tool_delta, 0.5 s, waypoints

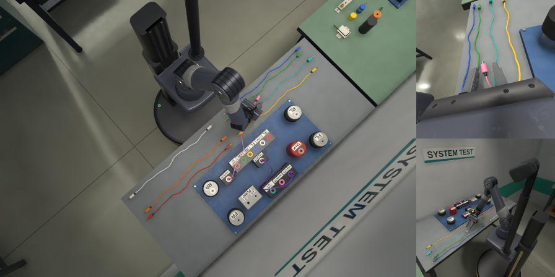R 262 1324 385, 51 57 64, 78 -1 -62, 33. Base. Camera 1370, 0 99 14, 100 0 0

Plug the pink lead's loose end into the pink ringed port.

R482491531505500496489 B500500500
